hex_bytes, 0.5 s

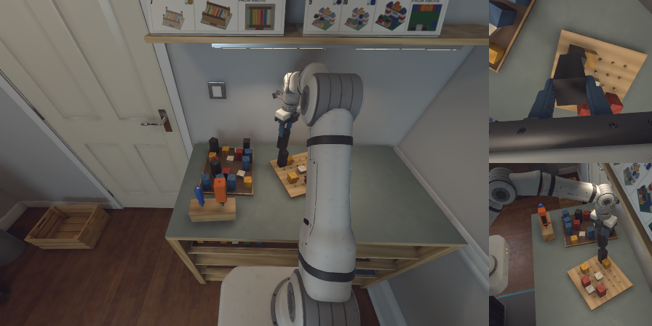R 184 516 692, 0 100 0, 78 0 63, 36. Base. Camera 755, 0 72 69, 100 0 0

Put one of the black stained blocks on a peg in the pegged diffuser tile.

3C6C2779F803802BAFBF2800800800
